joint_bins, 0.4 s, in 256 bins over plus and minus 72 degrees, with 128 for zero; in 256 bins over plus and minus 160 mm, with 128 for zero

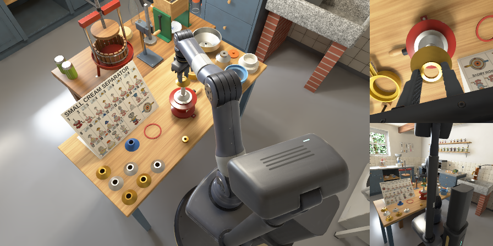R joints 28 38 61 1 81 -28, 527 -247 260, 1 1 -100, 1 100 1, 33. Torso joints 481. Base. Camera 17 348 1155, 33 -39 -86, -76 -65 1

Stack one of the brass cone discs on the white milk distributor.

128 129 131 128 124 128 48 128 128 128 128
